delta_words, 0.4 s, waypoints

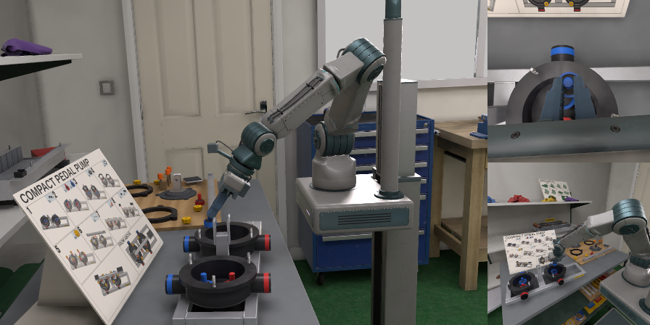R -97 409 1239, -56 83 0, -1 0 100, 11. Base. Camera 1399, -1 22 98, 100 4 0

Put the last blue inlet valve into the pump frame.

R right 10 down 12 near 18 tipaway 0 close 11 B501500500
